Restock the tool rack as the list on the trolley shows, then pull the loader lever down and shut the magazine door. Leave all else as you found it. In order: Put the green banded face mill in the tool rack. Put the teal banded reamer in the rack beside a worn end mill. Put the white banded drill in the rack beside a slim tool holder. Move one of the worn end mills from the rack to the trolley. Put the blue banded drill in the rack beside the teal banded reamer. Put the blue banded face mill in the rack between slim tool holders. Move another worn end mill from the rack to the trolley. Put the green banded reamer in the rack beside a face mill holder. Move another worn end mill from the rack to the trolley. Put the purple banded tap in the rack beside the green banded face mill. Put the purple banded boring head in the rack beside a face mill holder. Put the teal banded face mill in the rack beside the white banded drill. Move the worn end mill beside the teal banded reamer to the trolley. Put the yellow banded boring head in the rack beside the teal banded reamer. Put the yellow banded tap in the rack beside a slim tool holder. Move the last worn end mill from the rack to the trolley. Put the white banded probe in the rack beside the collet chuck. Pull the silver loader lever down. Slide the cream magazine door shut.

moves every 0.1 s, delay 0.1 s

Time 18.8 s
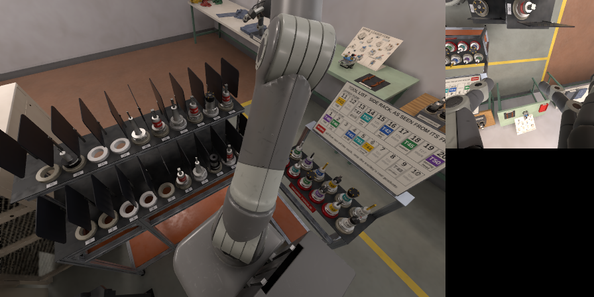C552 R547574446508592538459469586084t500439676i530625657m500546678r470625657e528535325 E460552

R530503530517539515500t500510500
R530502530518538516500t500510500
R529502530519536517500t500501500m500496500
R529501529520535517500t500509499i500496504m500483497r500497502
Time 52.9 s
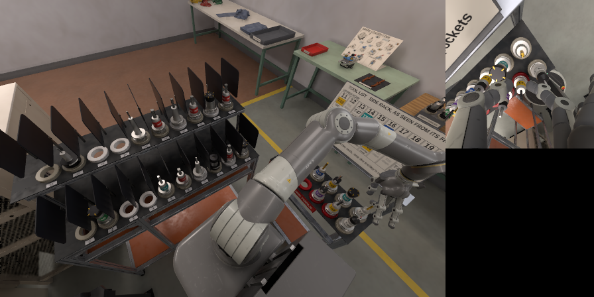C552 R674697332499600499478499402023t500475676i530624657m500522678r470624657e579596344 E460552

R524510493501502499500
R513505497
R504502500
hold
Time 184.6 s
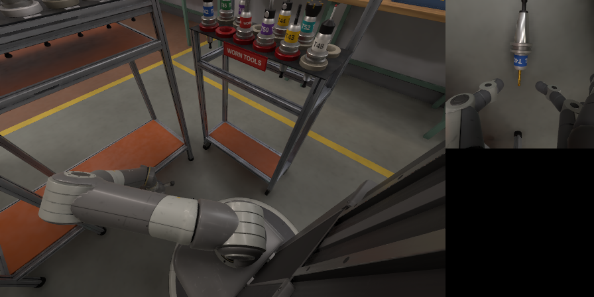C552 R414746350500600500532500405061t500457675i530624657m500541678r470624657e417597291 E460552

Re509485525
R500500500500500499500e507491518
R501504500501500495500e497506494
R502508500503500490500
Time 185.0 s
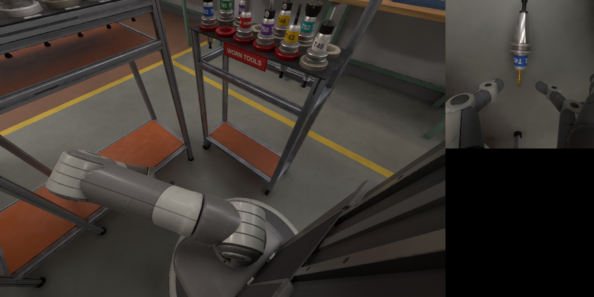C552 R414746350501600501532500405061t500457675i530624657m500541678r470624657e420591302 E460552

R503513500505500484500
R505517501507500480500
R505520501508500477500
R505521502509500475500
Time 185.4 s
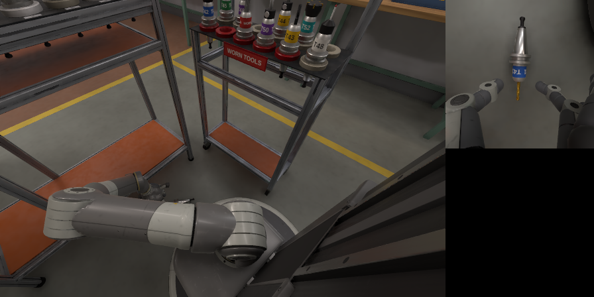C552 R416752350526596508532499405061t500457675i530624657m500541678r470624657e415606286 E460552

R504521502509500475500
R504521501509500478500
R504527501506500485500
R504534501503500491500
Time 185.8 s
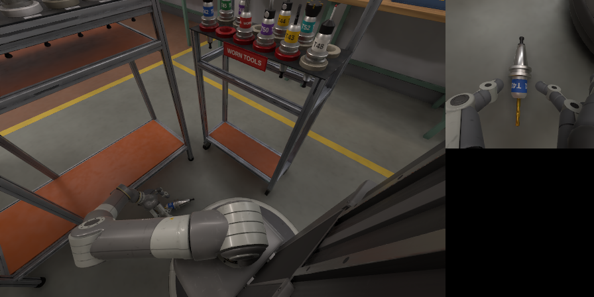C552 R419761351557580519532500405061t500457675i530624657m500541678r470624657e415634276 E460552

R503532501502500496500e508530514
R501525500e505515514
R500513500e502505509
R500504500
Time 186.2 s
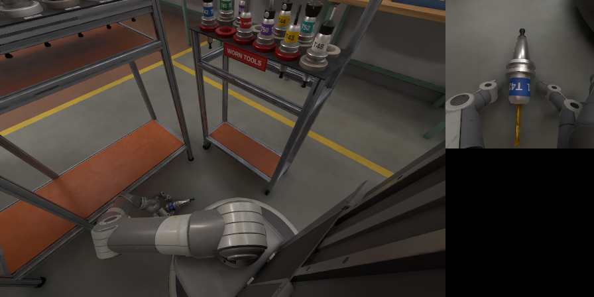C552 R420774352562576521532500405061t500457675i530624657m500541678r470624657e418649282 E460552

hold
hold
Rt500503500m500497500
R499500500t500511500m500489500
Rm500488500
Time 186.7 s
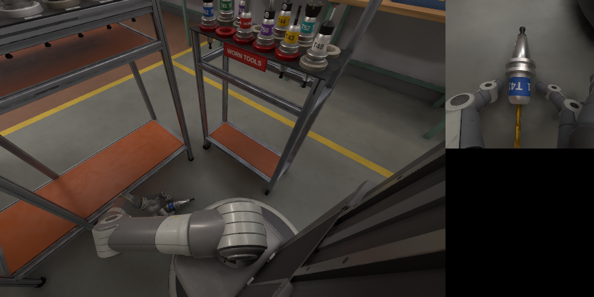C552 R420774352561576521532500405059t500458675i530624657m500540678r470624657e418649283 E460552

Rt500511500m500488500
Rt500511500m500488500
Rt500501500m500497499
Rt500509497i500497503m500486495r500496503
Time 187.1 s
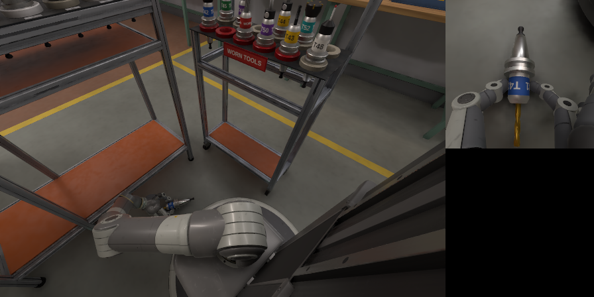C552 R419774352561576521532500405036t500468676i530624657m500527678r470624657e418649283 E460552

Rt500519493i500494505m500472488r500493506
Rt500526490i500493506m500463483r500493506
R500500500i500492506r500492506
Rt500527490i500492506m500463483r500492506
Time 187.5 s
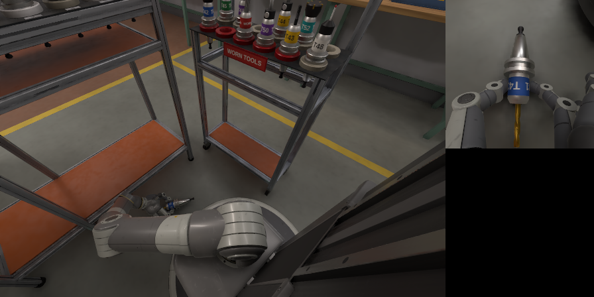C552 R420774352561576521532500405033t500469675i530619662m500525677r470618663e418649283 E460552

Ri500492506r500492506
Ri500492505r500492505
Ri500492505r500492505
Ri500492505r500492505
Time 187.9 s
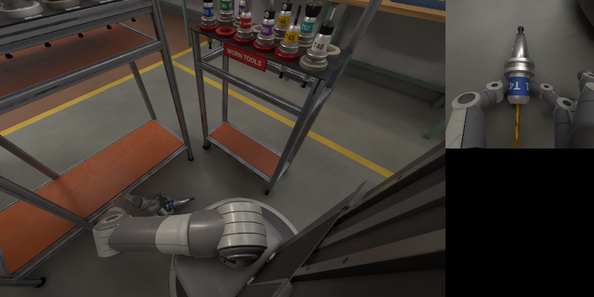C552 R420774352561576521532500405033t500469675i530609669m500525677r470608670e418649283 E460552

Ri500492505r500492505
Ri500492504
hold
Ri500495502r500499500
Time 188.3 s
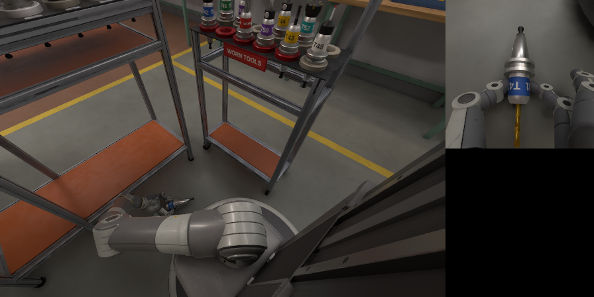C552 R420774352561576521532500405033t500469675i530599674m500525677r470600675e418649283 E460552

Ri500496502
R500499500500500501500
R501499500499500502500r500498501
R501498500499500503500
R501497500499500504500
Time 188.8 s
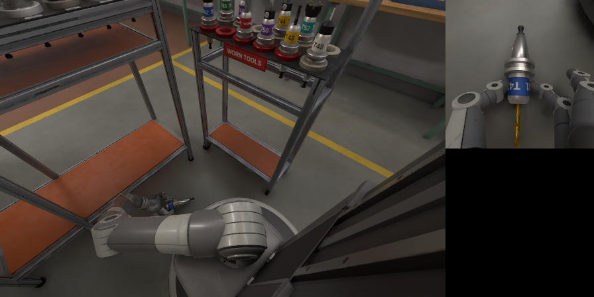C552 R420774352559578520532500405033t500469675i530594676m500525677r470598675e418648283 E460552

R501496500499500505500
R502495501498500505500
R501495501498500505500
R501495500498500505500
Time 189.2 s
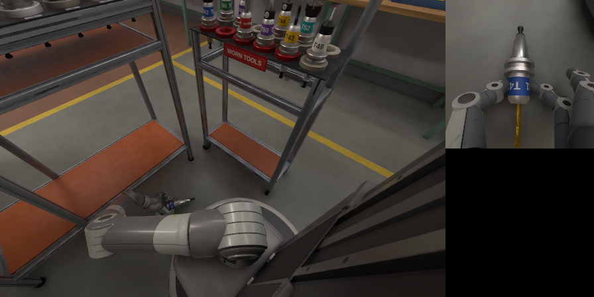C552 R421773352554582518532500405033t500470675i530594677m500526677r470597676e417643282 E460552

R501495500499500505500
R500495500499500505500
R500495500498500505500
R501494501498501505500
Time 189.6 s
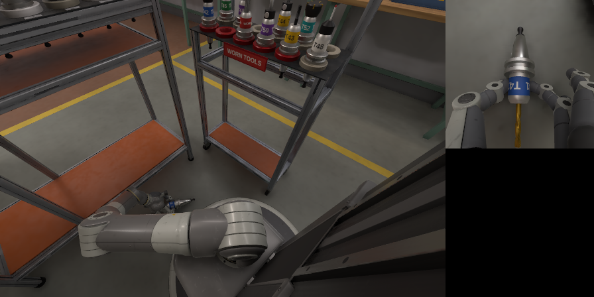C552 R421772352547587516533500405033t500470675i530594677m500526677r470597676e415638282 E460552

R501494501498501505500
R500494500498500505500
R501493501499500506500
R502493501498500506500
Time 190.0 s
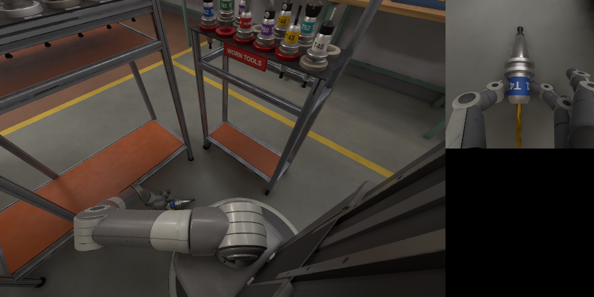C552 R422771352540591514532500405033t500470675i530594677m500526677r470597676e414632284 E460552

R502492501497500507500
R504489502497500508500
R505486502497500510500
R506482502496501511500
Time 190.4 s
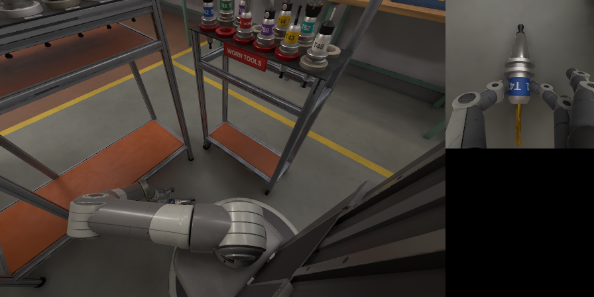C552 R423768353529595510533500405033t500470675i530594677m500526677r470597676e414623289 E460552

R507482503496501510500
R507484503496500510500
R508486502496500510500e520464550
R509486503496500511500
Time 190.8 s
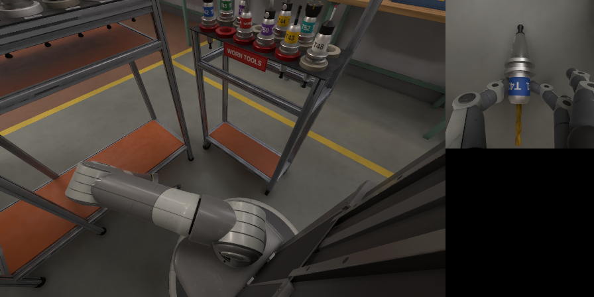C552 R426762354514599505532500405033t500470675i530594677m500526678r470597676e418607305 E460552

R509486503496500511500
R509488503496500510500
R508489503497500508500e541481552
R508490502497500507500e544488549
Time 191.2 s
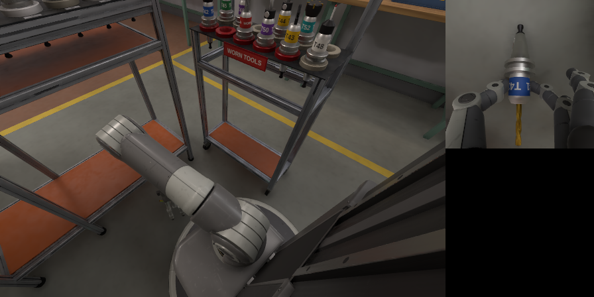C552 R429758355499600500532500405033t500470675i530594677m500526678r470597676e433593331 E460552

R507491501497500507500e551491550
R507492502497500507500e555498548
R507493502497500507500e558502544
R508492502497500507500e561505540
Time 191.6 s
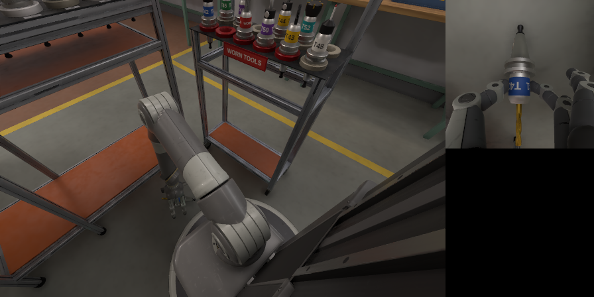C552 R432755356489599496532500405033t500470675i530594677m500526678r470597676e454589352 E460552

R508491503497500508500e567508537
R509492503496500510500e567511531
R510491504496500511500e565512524
R512491504496500511500e564512518
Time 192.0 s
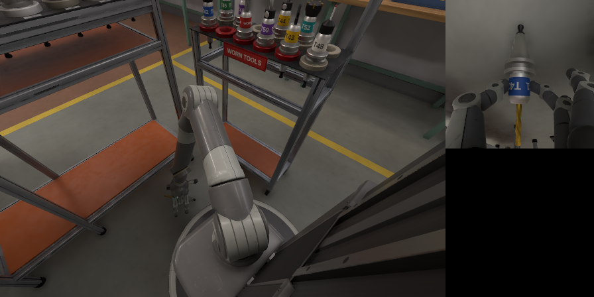C552 R435752357477597492532500405033t500470675i530594677m500526678r470597676e482592368 E460552

R513491504496500511500e559512512
R512492503496500510500e549510507
R509493503497500508500e535508503
R505495501498500505500e520505501
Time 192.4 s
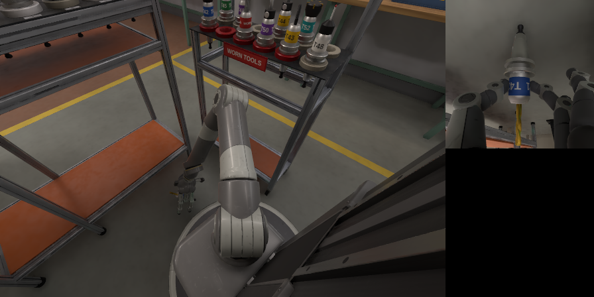C552 R440749359463592487532500405033t500470675i530594677m500526678r470597676e506596374 E460552

R502497500e508502500
R501497500500500501500e500500499
Re499499499
Re498499499
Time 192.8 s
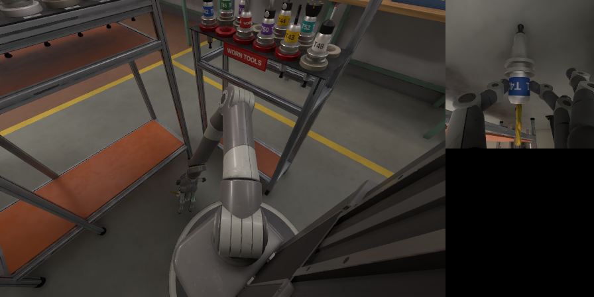C552 R441749359460591486532500405033t500470675i530594677m500526678r470597676e512597374 E460552

Re500500500
R500497500500500501500e499500500
Re499500499
hold
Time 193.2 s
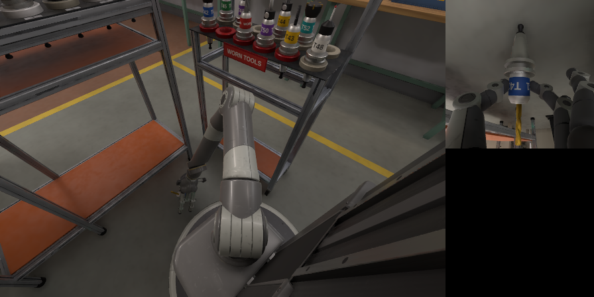C552 R441749359460590486532500405033t500470675i530594677m500526678r470597676e512598374 E460552

hold
R505496501501500498500
R510494503502500496500
R514493505502500494500
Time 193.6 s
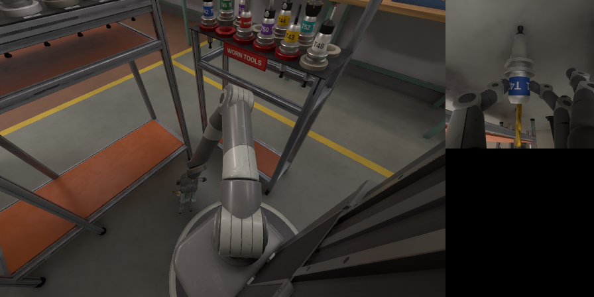C552 R442748359462591487532500405033t500470675i530594677m500526678r470597676e511596374 E460552

R516493506502500494500
R515495505502500493500
R513496504502500493500
R509498503502500494500
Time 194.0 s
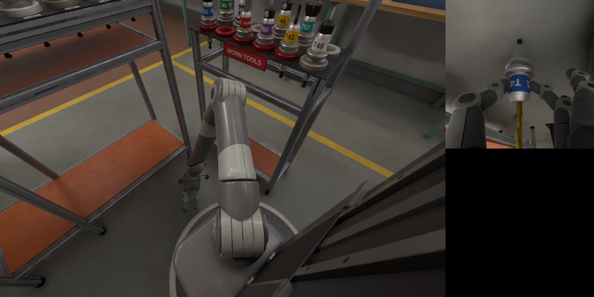C552 R448746361470595490532500405033t500470675i530594677m500526677r470597676e504588372 E460552

R506499502502500495500
R505500502502500495500
R506500502502500495500
R506500502502500494500
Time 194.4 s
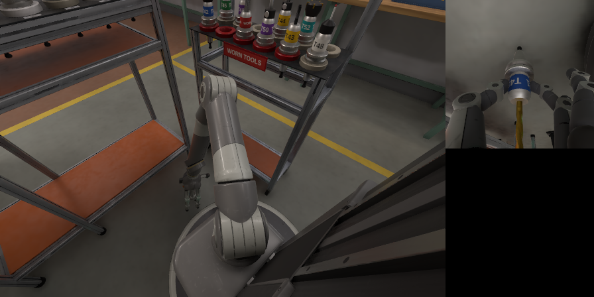C552 R451746362477597492532500405033t500470675i530594677m500526677r470597676e497584369 E460552

R504500501502500495500
R503501501502500495500t500525491m500461482r500499500
R504501501502500495500
R502501501502500494500
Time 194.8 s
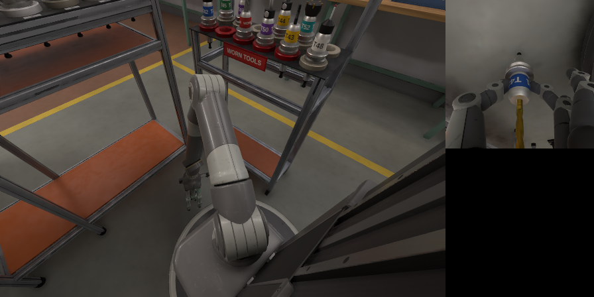C552 R453745363483598495532500405033t500470675i530594677m500526677r470596676e489581366 E460552

R502501500502500493500r500499500
R500501499502500492500
R501501500503500492500e448499473
R499501500503500493500e455502474
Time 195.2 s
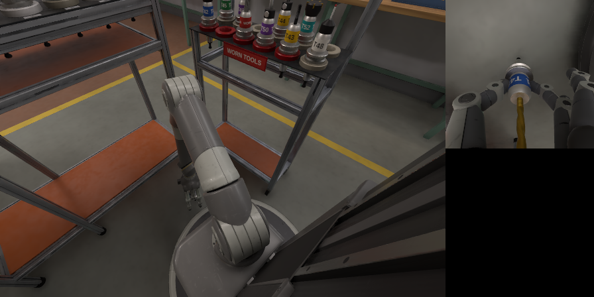C552 R454745363493600497532500405033t500470675i530594677m500526677r470595676e472579359 E460552

R500501500502500494500e462503476
hold
R500500500501500498500
hold
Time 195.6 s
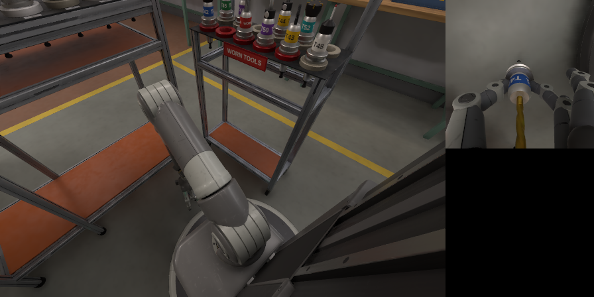C552 R454746363499600499532500405033t500470675i530594677m500526677r470595676e458579350 E460552

hold
R503501501
R504501501
R505500501
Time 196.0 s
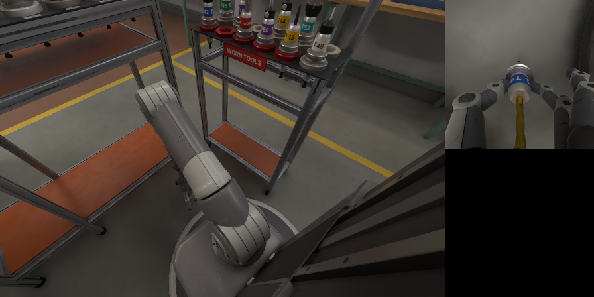C552 R454746364499600500532500405033t500470675i530594677m500526677r470595676e457579350 E460552

R505500501
R505501502
R504501501
hold
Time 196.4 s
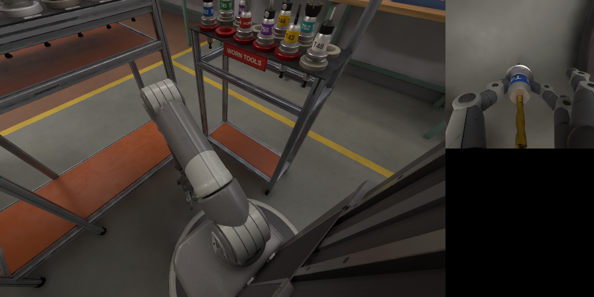C552 R456746364499600500532500405033t500470675i530594677m500526677r470595676e460578352 E460552

R501500500
R501499501
R501498501
R500496500
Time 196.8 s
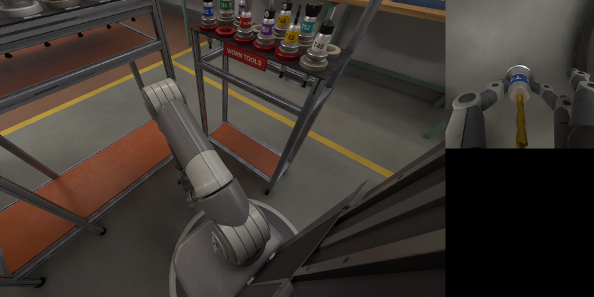C552 R457745364499600500532500405033t500470675i530594677m500526677r470595676e461578352 E460552

R500495500
R500494500
R500493500
R499491500
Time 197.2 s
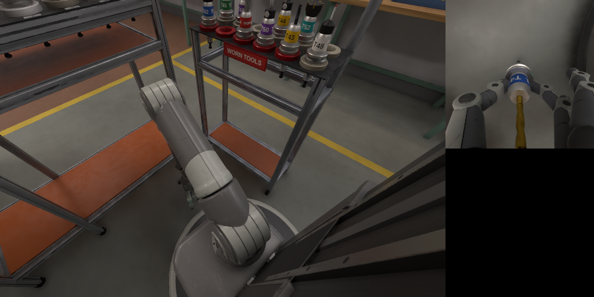C552 R457745364500600500532500405033t500470675i530594677m500526678r470595676e460578351 E460552

R500490500
R500490500
R500490500
R500490500
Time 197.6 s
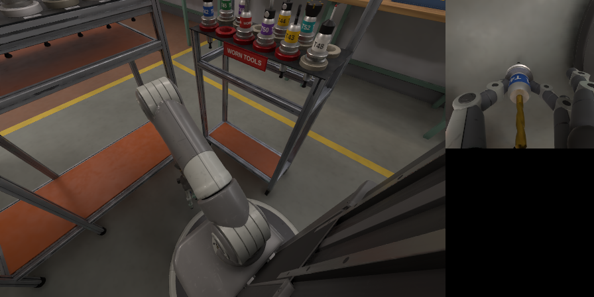C552 R457742364500600500532500405033t500470675i530594677m500526678r470595676e459576349 E460552

R500489499
hold
hold
hold
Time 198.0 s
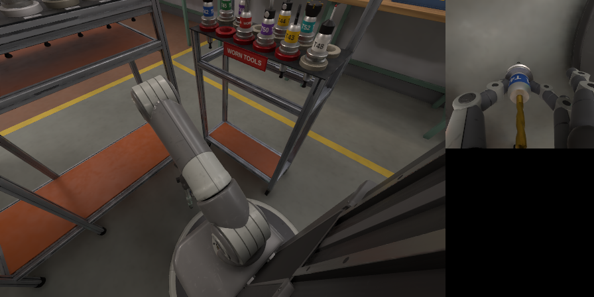C552 R457740364500600500532500405033t500470675i530594677m500526678r470595676e458573347 E460552

hold
R500493501
R501489500
R500485500
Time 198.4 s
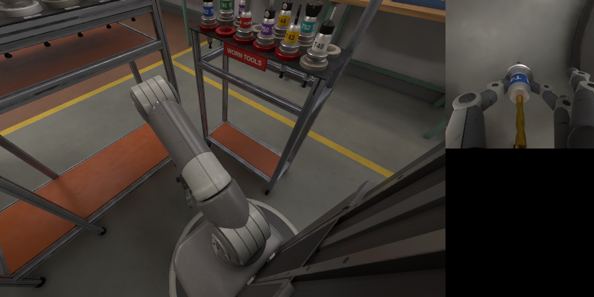C552 R457739364500600500532500405033t500470675i530594677m500526678r470595676e457573346 E460552

R500482500
R500479500
R501476499
R501473500
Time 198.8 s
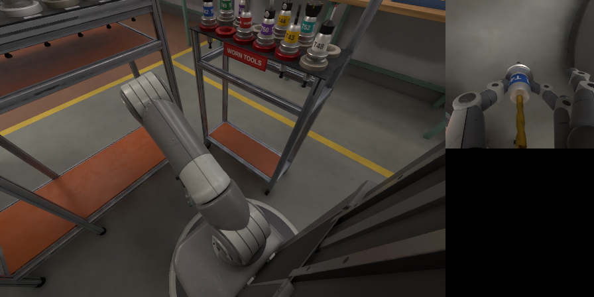C552 R457732364500600500532500405033t500470675i530594677m500526678r470595676e456568341 E460552

R500469500
R500466500
R500463500
R501462500
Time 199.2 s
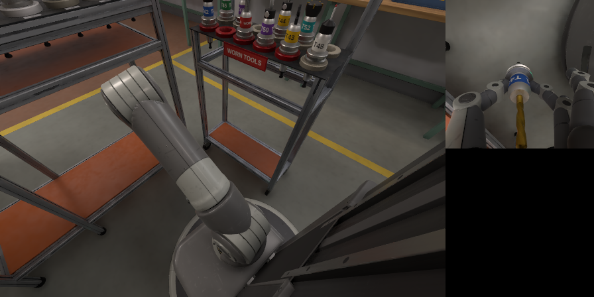C552 R457720364499600500532500405033t500470675i530594677m500526678r470595676e454559330 E460552

R500463500
R500466500
R500469500
R500472501
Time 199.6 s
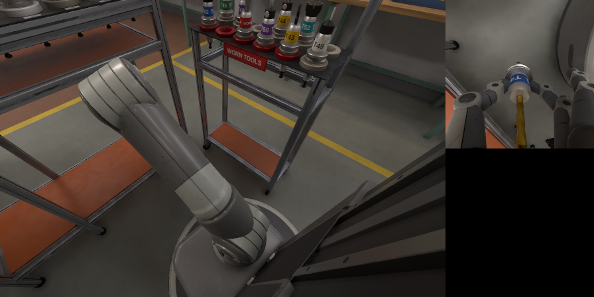C552 R457705364499600500532500405033t500470675i530594677m500526678r470595676e455550318 E460552

R500475501
R500479500
R500482500
R500485500
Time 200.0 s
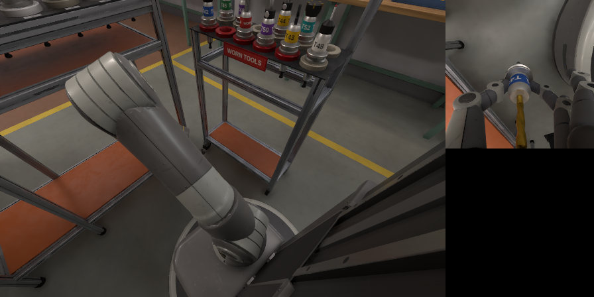C552 R457696364500600500532500405033t500470675i530594677m500526678r470595676e458544311 E460552

R500488500
R500492500
hold
hold
